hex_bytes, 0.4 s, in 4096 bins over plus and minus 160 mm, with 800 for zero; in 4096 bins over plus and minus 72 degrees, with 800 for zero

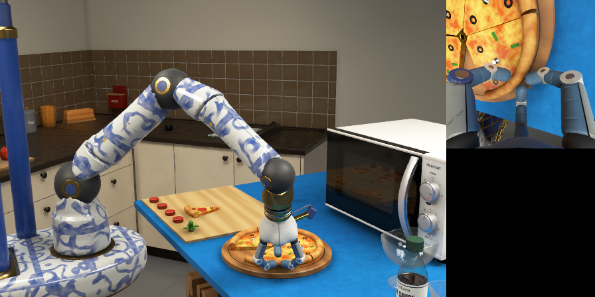R 119 550 1177, 4 95 32, -4 33 -94, 21, tips 0 -25 132, 12 9 132, -13 9 131. Base. Camera 579, 0 22 97, 100 2 0

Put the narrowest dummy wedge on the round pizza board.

7AC6C36177E281E66BBA38007DE80088683A80B78683A80C800800800
